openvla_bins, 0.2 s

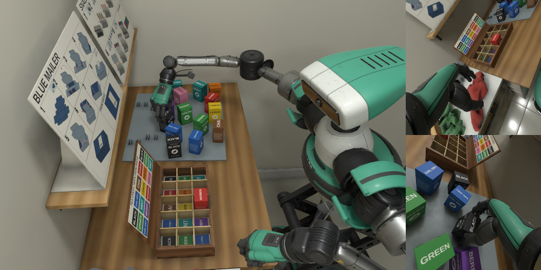R -157 -84 1479, 1 74 68, -39 63 -68, 49, tips 15 14 125, 24 79 125, 7 78 125, -10 40 62, -21 39 56. L 144 298 831, 1 74 68, 85 35 -39, 60, tips 15 -9 125, 24 -84 126, 6 -84 125, -10 -40 66, -21 -39 59. Base. Camera 1026, -1 -74 -68

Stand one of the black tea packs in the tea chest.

128 128 128 128 128 128 91 128 128 128 128 128 128 128 128 128 128 128 126 128 128 128 128 128 128 128 128 128 159 128 128 128 128 128 128 128 128 128 128 128 128 128 128 128 128 128 128
